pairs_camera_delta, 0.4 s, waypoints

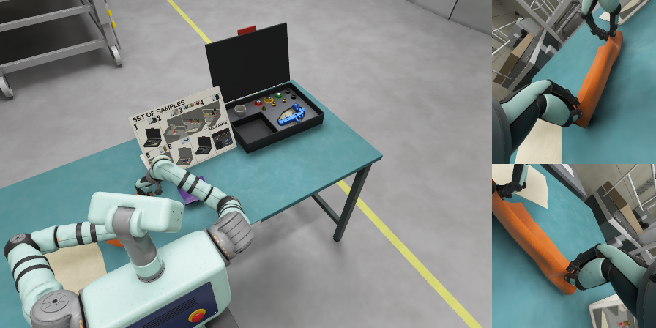R -405 127 1388, -1 66 75, -99 -13 10, 0, tips 13 36 103, 19 47 105, 4 49 104. L -449 261 1270, -1 66 75, 73 51 -45, 0, tips 13 -37 102, 19 -48 104, 4 -48 104. Base. Camera 1180, 0 -66 -75

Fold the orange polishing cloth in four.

R: position x=+23 y=+20 z=+15 rotation rx=-0.1 ry=+0.2 rz=-0.1 thumb thumb_x=+1 thumb_y=+14 thumb_z=-6 index index_x=-1 index_y=-11 index_z=-4 middle middle_x=+0 middle_y=-5 middle_z=-2 | L: position x=+25 y=+20 z=+14 rotation rx=+0.2 ry=+0.9 rz=+0.3 thumb thumb_x=+2 thumb_y=-11 thumb_z=-5 index index_x=-2 index_y=+9 index_z=-4 middle middle_x=+0 middle_y=+3 middle_z=-1
